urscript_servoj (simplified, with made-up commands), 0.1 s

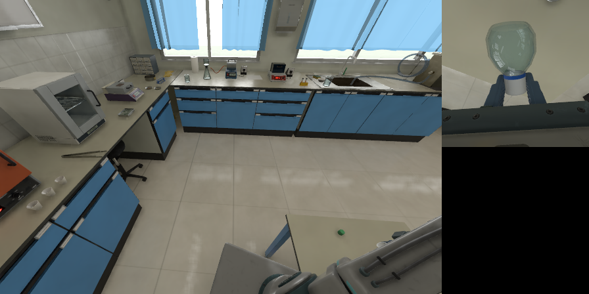R joints 47 39 -12 108 31 42 48, 370 -369 162, 15 17 -97, -77 63 -1, 31. Torso joints 565. Base. Camera 2 178 843, 70 25 -67, 34 -94 0
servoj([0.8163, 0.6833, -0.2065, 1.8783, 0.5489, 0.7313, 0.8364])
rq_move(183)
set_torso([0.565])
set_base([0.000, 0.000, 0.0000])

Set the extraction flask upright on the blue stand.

servoj([1.0072, 0.6991, -0.1202, 1.8319, 0.5097, 0.9553, 0.5332])
rq_move(255)
set_base([0.000, 0.000, 0.0002])
